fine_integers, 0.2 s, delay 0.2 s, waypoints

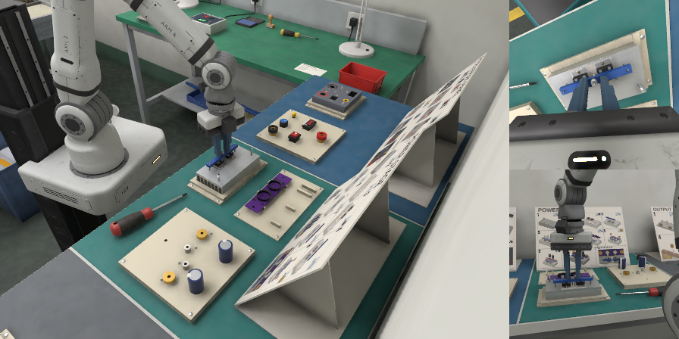R 427 78 79, -1 0 -100, 49 87 0, 18. Camera 790 -610 671, -28 71 -65, 92 39 3
42655,7787,7907,-8015,-30298,17,1790

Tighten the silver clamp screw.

42650,7813,7845,389,-31340,-60,689
